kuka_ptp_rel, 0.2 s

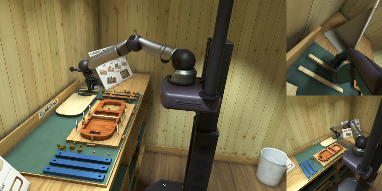R joints 38 85 50 52 82 -72 -69, 662 -306 37, 0 0 -100, -1 -100 0, 5, tips 15 37 123, 24 57 125, 6 57 125, -10 41 57, -22 41 51. Torso joints 840. Base. Camera 125 1067 647, 11 -91 -41, -99 -14 5

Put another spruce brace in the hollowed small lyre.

PTP_REL {A1 1.75, A2 -2.77, A3 2.08, A4 7.72, A5 -0.35, A6 -2.52, A7 4.12}
GRIP(0.0)
SET_thumb({thumb_x 0.1, thumb_y 3.8, thumb_z -1.9})
SET_index({index_x -0.3, index_y -1.0, index_z -0.5})
SET_middle({middle_x -0.4, middle_y -1.6, middle_z -0.6})
SET_little({little_x -0.4, little_y 1.0, little_z -1.0})
